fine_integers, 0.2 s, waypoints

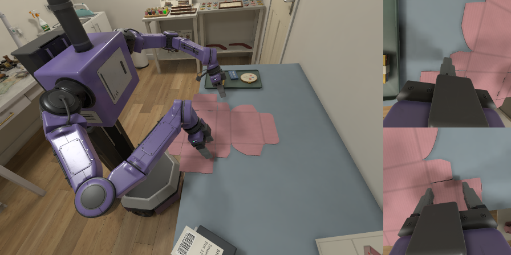R 502 -168 44, 39 0 -92, 0 -100 0, 73. L 554 182 40, 35 -23 -91, -2 -97 24, 0. Base. Camera 545 -588 623, -16 66 -73, 99 13 -10
50171,-16790,4442,-30780,24,-6247,7291,55417,18215,3972,28532,308,5150,0,0,0,0

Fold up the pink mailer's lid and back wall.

44393,-11898,5251,-30977,9,-5472,9391,58434,18786,4692,24778,919,3102,0,1,0,0
